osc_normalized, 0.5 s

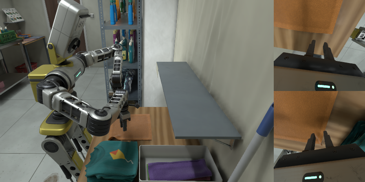R 358 -91 906, 1 0 -100, 46 -89 0, 28. L 299 155 898, 0 0 -100, -100 0 0, 28. Base. Camera 462 -931 1559, -3 89 -45, 100 3 -1

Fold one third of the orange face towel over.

[0.160, 0.033, -0.003, 0.062, -0.035, 0.473, 0.43, 0.200, -0.006, 0.000, 0.000, 0.000, 0.000, 0.43, 0.000, 0.000, 0.000]
